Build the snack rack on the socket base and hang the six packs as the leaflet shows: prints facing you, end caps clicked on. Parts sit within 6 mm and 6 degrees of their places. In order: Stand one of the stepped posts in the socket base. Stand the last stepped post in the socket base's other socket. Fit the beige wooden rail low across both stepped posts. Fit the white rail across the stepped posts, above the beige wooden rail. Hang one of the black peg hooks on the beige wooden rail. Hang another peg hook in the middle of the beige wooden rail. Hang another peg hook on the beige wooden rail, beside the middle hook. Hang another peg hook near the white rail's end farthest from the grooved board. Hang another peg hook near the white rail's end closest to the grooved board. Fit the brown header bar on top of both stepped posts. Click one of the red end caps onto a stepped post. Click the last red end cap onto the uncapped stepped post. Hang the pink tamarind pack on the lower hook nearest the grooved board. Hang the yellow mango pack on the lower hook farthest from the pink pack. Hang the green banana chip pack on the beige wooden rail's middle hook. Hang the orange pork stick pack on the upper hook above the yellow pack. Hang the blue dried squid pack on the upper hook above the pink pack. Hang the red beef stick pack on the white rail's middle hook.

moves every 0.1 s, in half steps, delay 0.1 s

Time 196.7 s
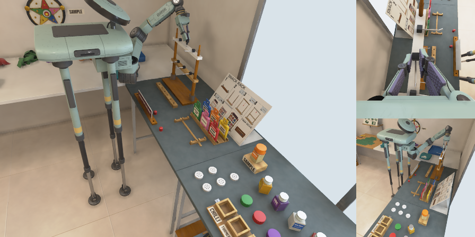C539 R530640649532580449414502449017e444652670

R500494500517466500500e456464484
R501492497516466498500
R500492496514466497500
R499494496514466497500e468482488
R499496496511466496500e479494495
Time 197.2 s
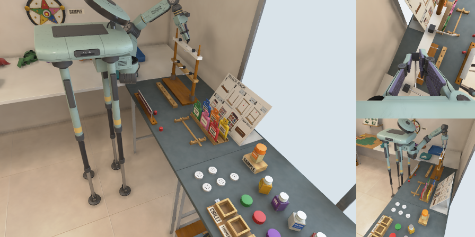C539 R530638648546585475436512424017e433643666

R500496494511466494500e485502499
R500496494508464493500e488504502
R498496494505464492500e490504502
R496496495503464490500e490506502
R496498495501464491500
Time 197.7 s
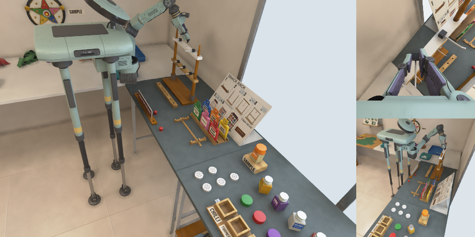C539 R530637647555583498464522409017e428643666

R498500494497464491500e489500500
R497502493494466489500e498508505
R498504494492466490500e494506502
R496504495492466490500e497500499
R495502493490464491500e503504503
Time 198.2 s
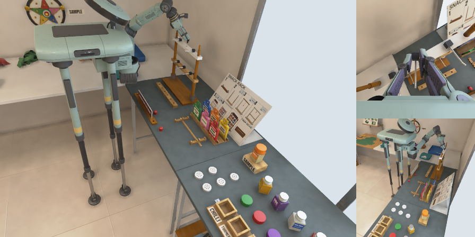C539 R529637645561578514498519402017e426644666

R496504495488466492500e503500501
R499508496486466492500
R497508497485468493500e502498499
R497508497485470495500e515508505
R499508498488474496500e512504504
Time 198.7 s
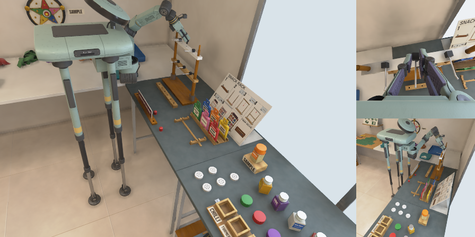C539 R528639644561576524530506405017e426644666

R500506500492480496500e504496499
R499504498495486498500
hold
hold
hold
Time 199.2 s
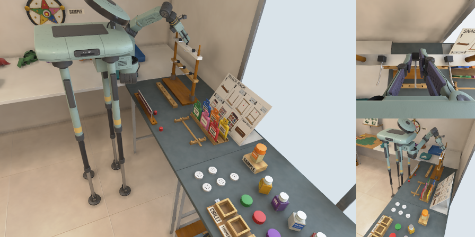C539 R528640644559576528542500409017e427644666

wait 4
R500502500498500501500
R501504502
R499508503
R499508503
R500508500498498501500
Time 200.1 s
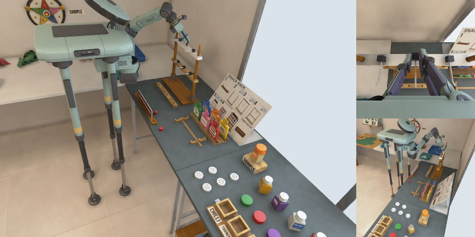C539 R528641644559576527542500409017e427644666

R500506500
R500506500500500500500
R500504500
R500504500
R500506500
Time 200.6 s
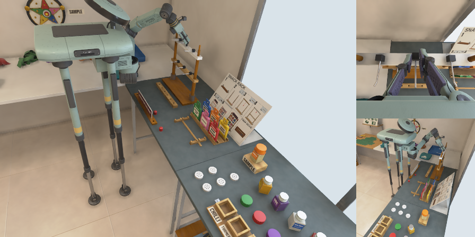C539 R528643644558577527542499409017e427645666

R500506500
R500506500
R500508500
R498510501
R498510501
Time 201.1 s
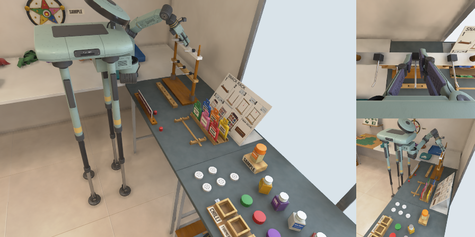C539 R528645644558577527542499409017e426646667

R500508500
R500508500
R499508498
R500506500
hold
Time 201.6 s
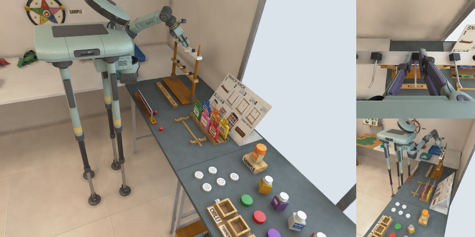C539 R528647644559576527542499409017e426647667

R500502500
hold
hold
hold
R501500502500500500510
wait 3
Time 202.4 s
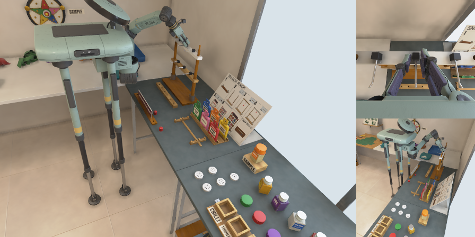C539 R528647644559576527542499409027e425647667

hold
hold
R490488495
R482476492
R475468490
R471468490500504500503
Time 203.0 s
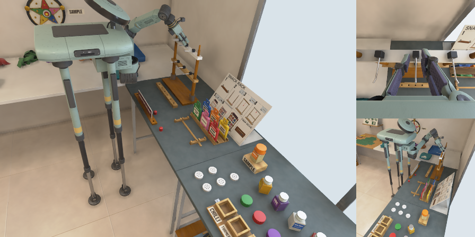C539 R525644643559576527542499409027e425646667

R457474493501510497500
R442484500501518497500
R433502508501522497500
R432522512501526497500e437572515
R442548515499528498500e431582511
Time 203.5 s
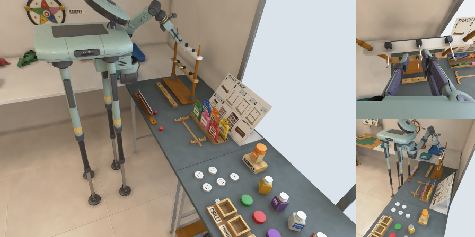C539 R511640643564575519530500404030e417652668

R454568515497526499500e445596512
R473578512496524500500
R486580507496522500500
R493560503496516501500
R496538501498510501500
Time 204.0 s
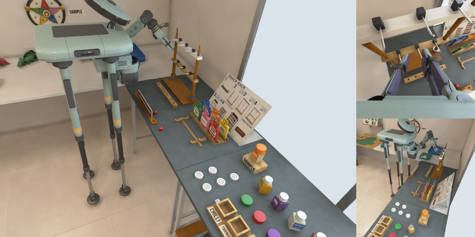C539 R502658646568573503508497400030e405677671

R500518500498506501500
hold
hold
hold
B498499500
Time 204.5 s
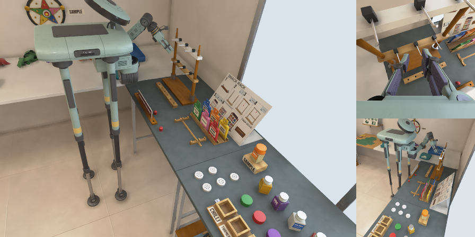C539 R502661646568574500504496400030e405683672

B494495500
B489490500
B484485500
B478480500
B473475500
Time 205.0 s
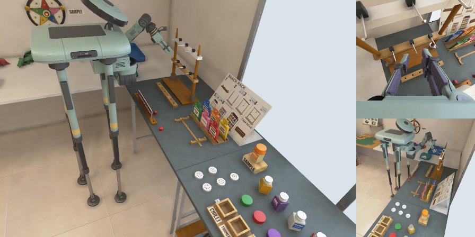C539 R499662640568574500504496400030e403683666

B469471500
B465466500
B461463500
B459461500
B456459499
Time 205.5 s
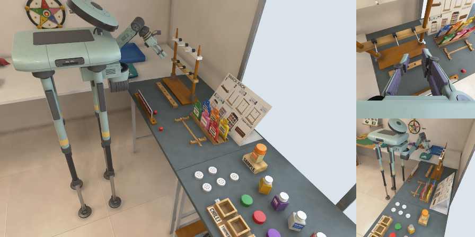C539 R490661616568574500504496400030e394683645

B454457499
B454457500
B453457500
B454457500
B455458500
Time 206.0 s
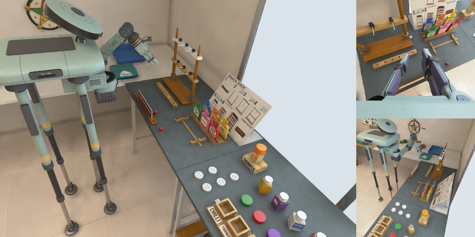C539 R477662585568574500504496400030e382683614

B458461500
B459462500
B463465500
B467469500
B471473499
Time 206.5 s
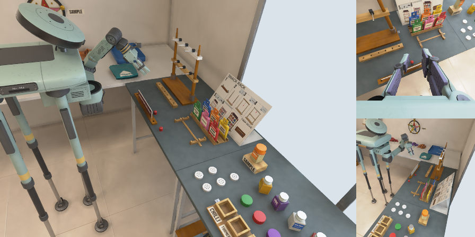C539 R466661557568574500504496400030e370683586

B475477500
B481483500
B487488500
B493493500
hold
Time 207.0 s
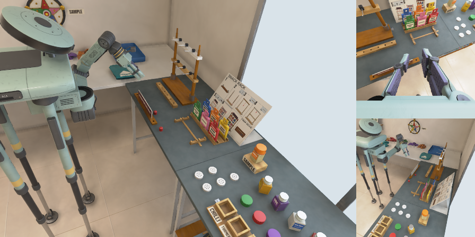C539 R461661544568574500504496400030e364683570

hold
hold
hold
hold
R499502503501504502500
R497504510504510505500
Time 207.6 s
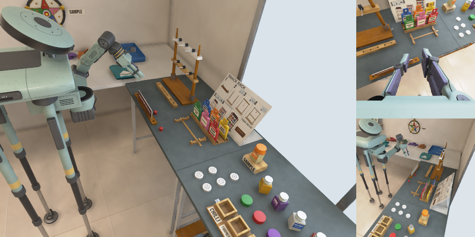C539 R461661544568574500504496400030e364683570

R495512525505518509500
R492522541507524512500e495504498
R487534558506528515500e478500491
R482542571506530515500e467496487
R481552580504534516500e465494485
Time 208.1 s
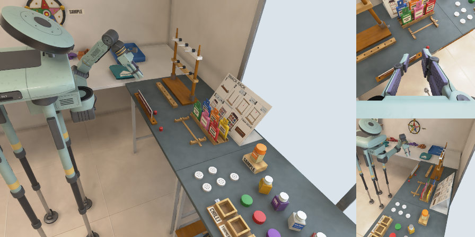C539 R459665551561579493489500401030e363684569

R479560582502536516500e472486487
R481566580500536513500e485496493
R484572576498536507500e490500495
R490580570493538505500e495498498
R492582565492536501500e508506504
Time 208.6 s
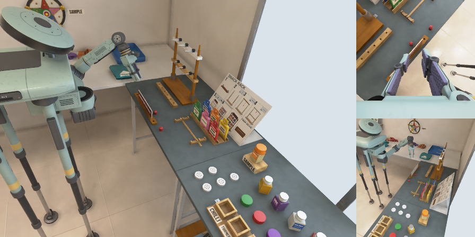C539 R454683573545586474455497411030e357683567

R497582555490536495500
R502584546488534492500e524530512
R510580533487534488500
R513576523488532485500e530522512
R521576516487532483500
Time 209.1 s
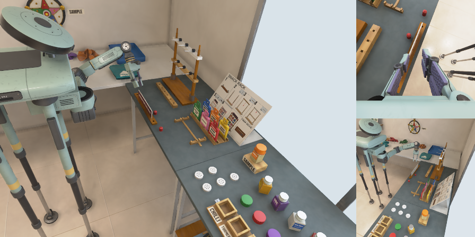C539 R454704587537579451428491431030e362690569

R524570508487530483500e538532509
R525560497489526483500e533524509
R521550492492522484500e527528505
R515536490493516488500e520530501
R509520490495510491500e513520501
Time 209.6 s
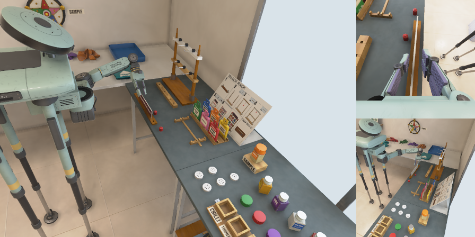C539 R459721589533568435413496452030e372698572

R504508494498506494500e504506500
Re503500501
hold
hold
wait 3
R505510490
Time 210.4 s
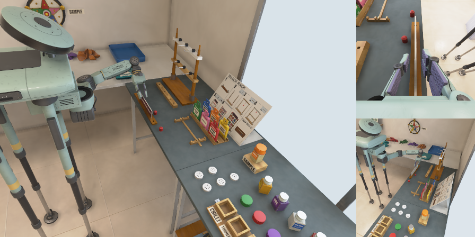C539 R461725587532564430409500458030e373700572

R509520479
R514526474501500502500
R514524474
R510522475
R508520480
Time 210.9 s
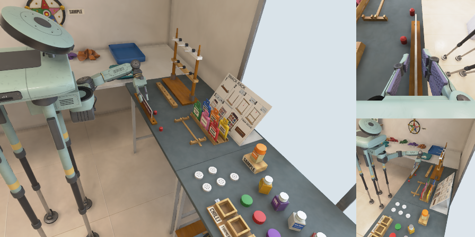C539 R463729582532565430409499458030e372703571

R507516485
R507514485
hold
hold
hold
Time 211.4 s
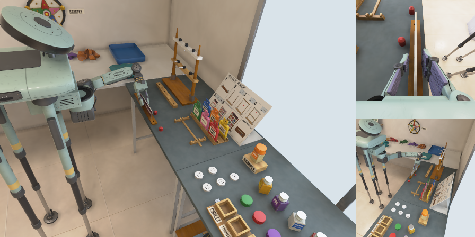C539 R465733578532564430409499458030e371706570

hold
R500500500500500500470
hold
hold
hold
hold
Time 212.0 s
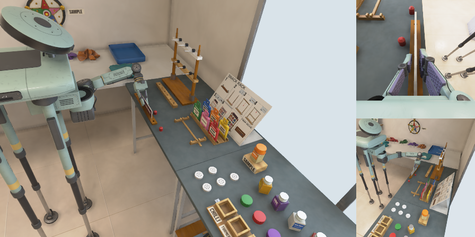C539 R465733578532564430409499458012e371706570

hold
hold
hold
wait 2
R500488500
R500476500
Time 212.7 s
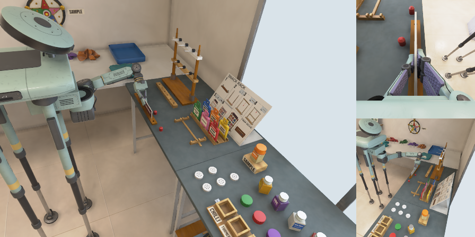C539 R465733578532564430409499458005e371706570

R500466500
R499462498
R500454494
R498446488
R496432478
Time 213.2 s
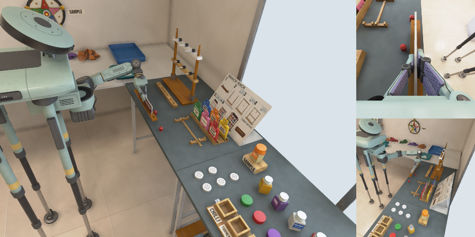C539 R465724578532565431409499458005e371702571

R494420468
R493412458
R491408454e482456498
R491412454497500499500e484458497
R491410454e487456499
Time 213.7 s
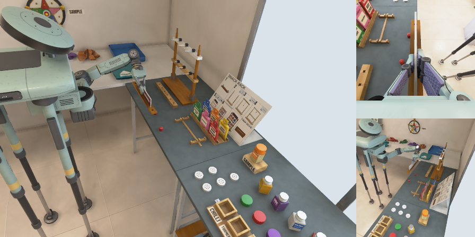C539 R463701567532565431409500458005e368693571

R491412454
R491412454
R493422458
R493434464
R495454474
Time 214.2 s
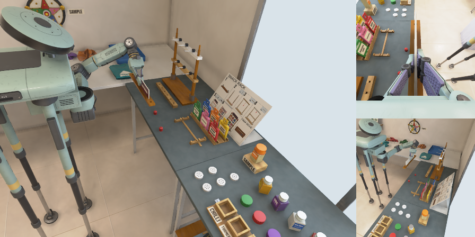C539 R461679555532565431409500458005e366682570

R496468484e497480497
R499482492
hold
R500500500
hold
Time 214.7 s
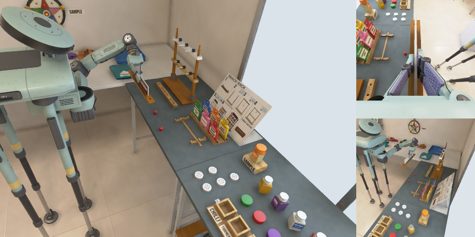C539 R460673552532564430409499458005e365677570

hold
B503503500
B507508500
B513513500
B518518500
B522523500
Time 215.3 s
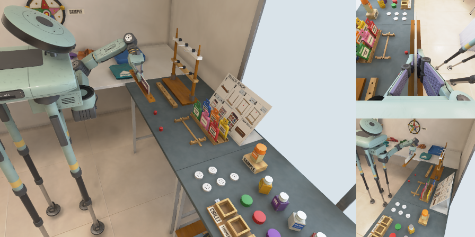C539 R462673556532564430409500458005e367677574

B526528500
B530532501
B534535501
B537538500
B539540500
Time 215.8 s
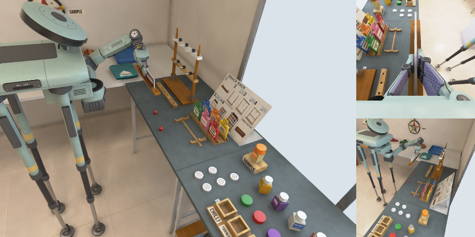C539 R468673576532564430409500457005e373677594

B540542500
B541543500
B542544500
B543544501
B541542501
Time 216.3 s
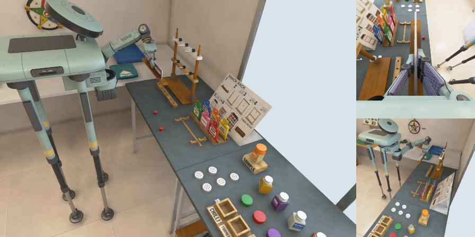C539 R479673606532564430409500458005e384677623

B539541500
B536538500
R499498498502500499500 B535536500
B531532500
B527528500
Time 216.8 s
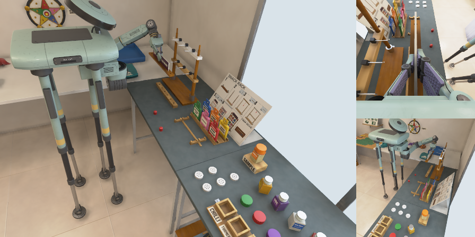C539 R488673634532564431410500457005e393677651

B522523500
B518518500
B513514500
B509509500
hold
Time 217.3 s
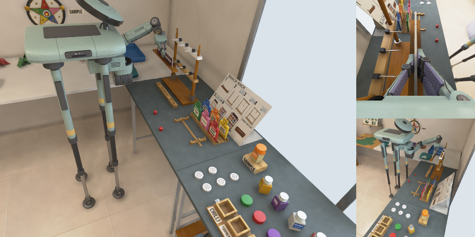C539 R493673649532564431409500458005e398677666

hold
hold
hold
hold
hold
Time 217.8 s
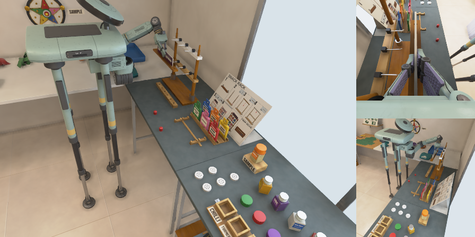C539 R494673650532565431409500457005e399677667

hold
R501488497
R504474494
R507452489499502503500
R509436484
